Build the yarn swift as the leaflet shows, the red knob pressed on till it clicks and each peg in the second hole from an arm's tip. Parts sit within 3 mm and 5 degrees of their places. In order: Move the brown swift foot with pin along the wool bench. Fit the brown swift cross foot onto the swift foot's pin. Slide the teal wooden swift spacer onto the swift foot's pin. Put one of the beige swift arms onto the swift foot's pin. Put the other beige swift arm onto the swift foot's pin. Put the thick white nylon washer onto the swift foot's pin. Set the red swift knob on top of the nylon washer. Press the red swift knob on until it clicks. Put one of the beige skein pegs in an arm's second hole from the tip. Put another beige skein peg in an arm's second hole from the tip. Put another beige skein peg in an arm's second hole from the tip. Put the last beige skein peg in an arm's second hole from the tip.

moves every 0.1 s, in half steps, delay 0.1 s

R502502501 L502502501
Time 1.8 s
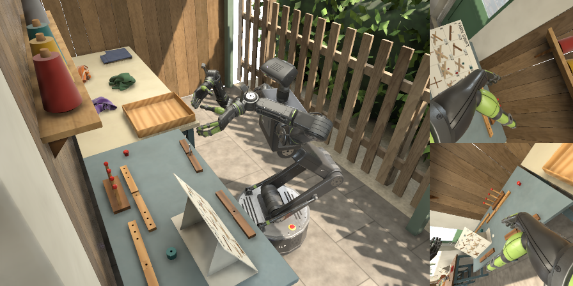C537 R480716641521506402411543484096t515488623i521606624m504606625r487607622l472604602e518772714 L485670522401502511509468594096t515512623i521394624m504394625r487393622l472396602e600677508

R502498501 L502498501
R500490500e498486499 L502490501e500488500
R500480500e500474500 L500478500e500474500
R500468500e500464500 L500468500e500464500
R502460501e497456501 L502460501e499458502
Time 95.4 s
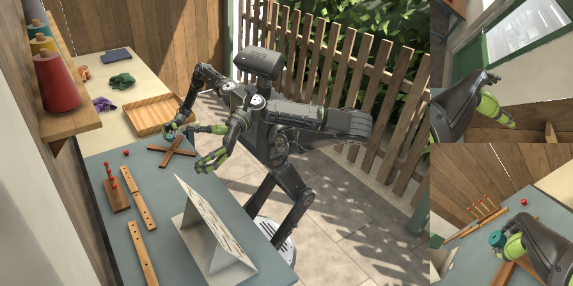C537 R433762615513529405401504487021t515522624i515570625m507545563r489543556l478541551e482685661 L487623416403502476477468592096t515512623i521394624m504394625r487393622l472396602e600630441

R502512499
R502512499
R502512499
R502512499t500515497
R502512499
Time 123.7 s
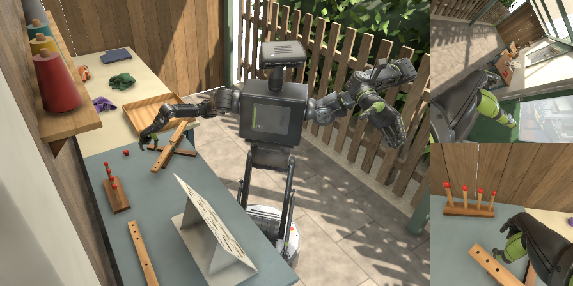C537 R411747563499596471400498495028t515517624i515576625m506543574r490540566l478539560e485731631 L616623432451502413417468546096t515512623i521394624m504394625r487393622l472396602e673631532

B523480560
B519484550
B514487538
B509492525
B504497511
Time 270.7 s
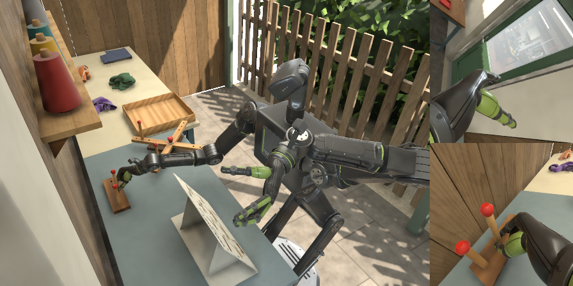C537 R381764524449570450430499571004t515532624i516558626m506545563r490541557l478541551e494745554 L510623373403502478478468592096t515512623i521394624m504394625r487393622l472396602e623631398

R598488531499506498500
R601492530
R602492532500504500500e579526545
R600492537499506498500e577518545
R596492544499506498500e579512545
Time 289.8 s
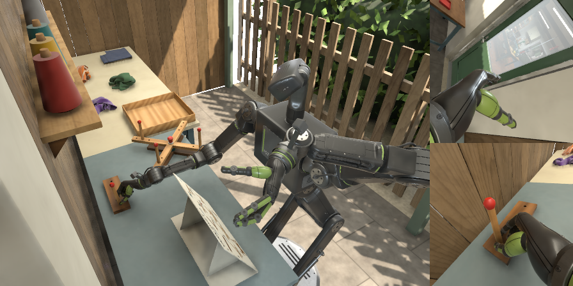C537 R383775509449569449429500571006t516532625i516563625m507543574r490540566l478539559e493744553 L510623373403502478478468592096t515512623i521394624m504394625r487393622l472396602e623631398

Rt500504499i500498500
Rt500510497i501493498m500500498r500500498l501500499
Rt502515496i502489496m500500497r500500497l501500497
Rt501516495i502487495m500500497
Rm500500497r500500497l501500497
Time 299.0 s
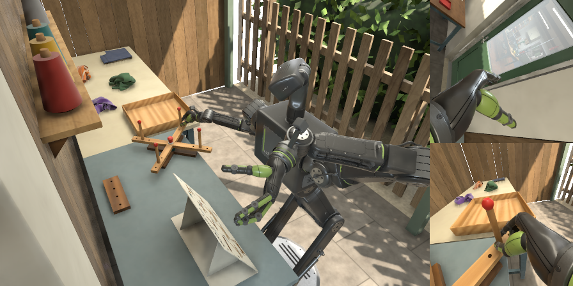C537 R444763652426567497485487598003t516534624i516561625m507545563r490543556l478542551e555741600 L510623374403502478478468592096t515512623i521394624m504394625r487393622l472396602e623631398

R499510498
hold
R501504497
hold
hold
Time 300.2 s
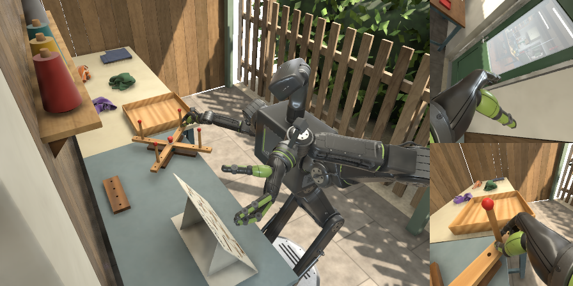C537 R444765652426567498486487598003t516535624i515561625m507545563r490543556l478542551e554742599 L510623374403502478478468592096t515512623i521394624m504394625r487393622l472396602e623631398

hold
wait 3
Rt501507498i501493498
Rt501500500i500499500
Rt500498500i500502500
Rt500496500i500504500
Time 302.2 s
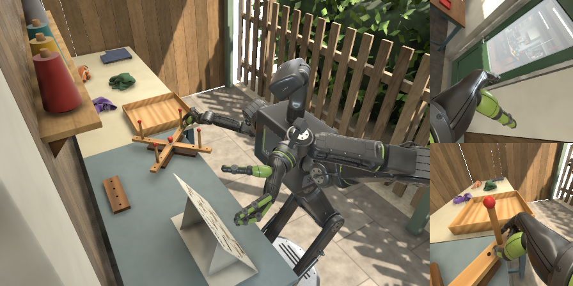C537 R444765652426567498486487598018t515524625i515570625m506544574r490540565l478539559e555743598 L510623374403502478478468592096t515512623i521394624m504394625r487393622l472396602e623631398

R534494504
R556490506e553482505
R572486509e568474504
R570484510e565474501
R556488506e551478500
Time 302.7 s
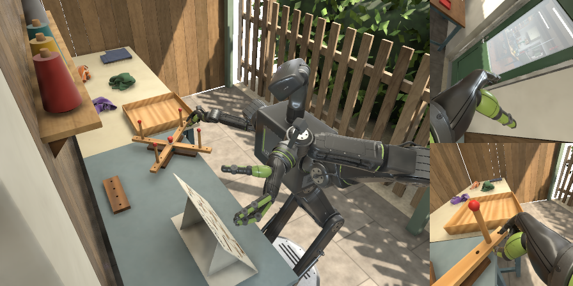C537 R453764653426567498486487598018t515524625i515570625m506544574r490540566l479539559e565739599 L510623374403502478478468592096t515512623i521394624m504394625r487393622l472396602e623631398

R535494502e533484498
R513498501e515492499
Re503496501
hold
hold
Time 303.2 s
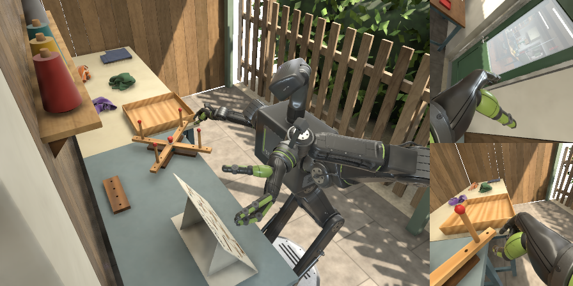C537 R464761655426567498486487598018t515524625i515570625m506544574r490540566l479539559e573736598 L510623374403502478478468592096t515512623i521394624m504394625r487393622l472396602e623630398

hold
R499500498502502499500
hold
R499502498500500500500
hold
hold
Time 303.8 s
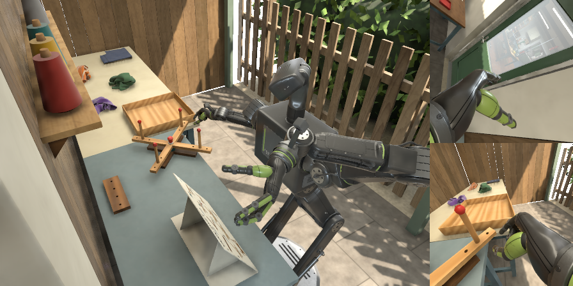C537 R464761655426567499487487598018t515524625i515570625m506544574r490540566l479539559e573736598 L510623374403502478478468592096t515512623i521394624m504394625r487393622l472396602e623630398

R517484506t500488500i500511500
R537466514t500479500i500520500
R557454519
R564448522e548468497
R555454520e534486487
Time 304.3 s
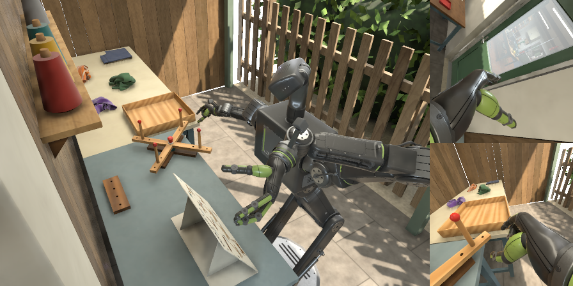C537 R469757657426567498486487598040t515509625i515585626m506544574r490540566l479539559e579730600 L510623374403502478478468592096t515512623i521394624m504394625r487393622l472396602e623630398

R537468514e522492490
R517484506e513494495
Re506498498
R500502500
hold
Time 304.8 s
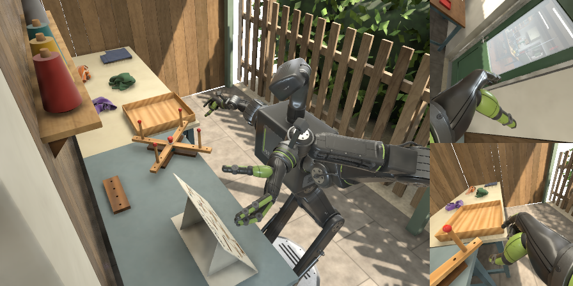C537 R480747661426567498486487598049t515502625i515590625m506544574r490540566l479539559e585728598 L510623374403502478478468592096t515512623i521394624m504394625r487393622l472396602e623630398

hold
hold
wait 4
R497504499
hold
hold
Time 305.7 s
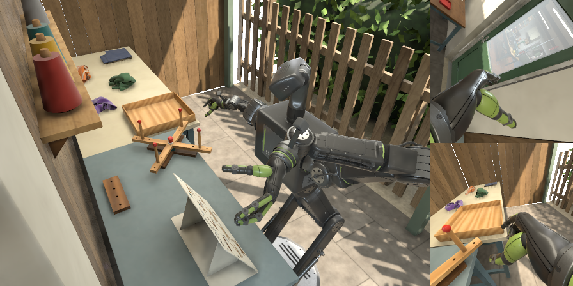C537 R481748661426567498486487598049t515502625i515590625m506544574r490540566l479539559e585728598 L510623374403502478478468592096t515512623i521394624m504394625r487393622l472396602e623630398

hold
hold
hold
hold
hold
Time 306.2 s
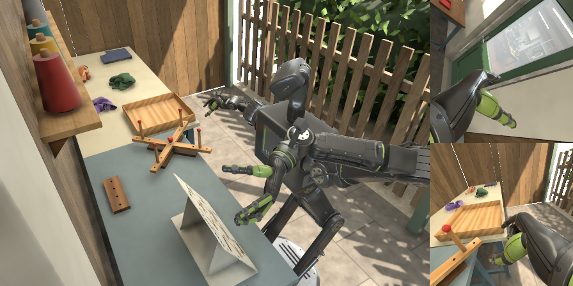C537 R480748661426567498486487598049t515502625i515590625m506544574r490540566l479539559e585728598 L510623374403502478478468592096t515512623i521394624m504394625r487393622l472396602e623630398

hold
hold
hold
hold
hold
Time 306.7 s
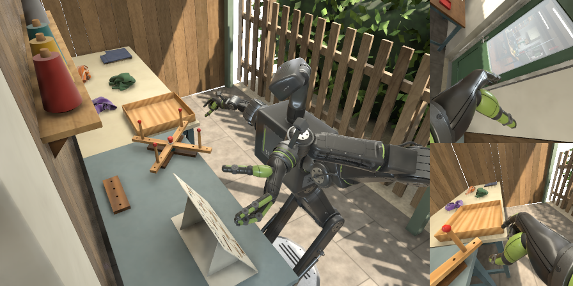C537 R480748661426567498486487598049t515502625i515590625m506544574r490540566l479539559e585728598 L510623374403502478478468592096t515512623i521394624m504394625r487393622l472396602e623630398

done
